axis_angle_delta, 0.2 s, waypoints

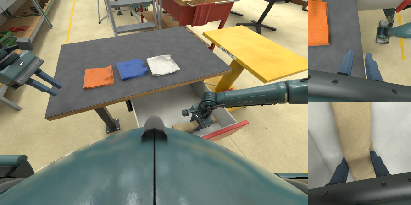R 366 -222 646, -4 -1 -100, 95 32 -4, 46. L 383 358 915, 0 -42 -91, -100 -1 0, 26. Base. Head 0 54. Camera 102 0 1224, 58 0 -81, 0 -100 0

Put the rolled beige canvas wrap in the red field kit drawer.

right position: -0.1 0.0 0.3; rotation: -0.36 0.93 -0.02 0.9; gripper: 3.7
left position: 0.0 0.0 0.0
base: 0.0 0.0 0.0
head: 0.5 -0.4
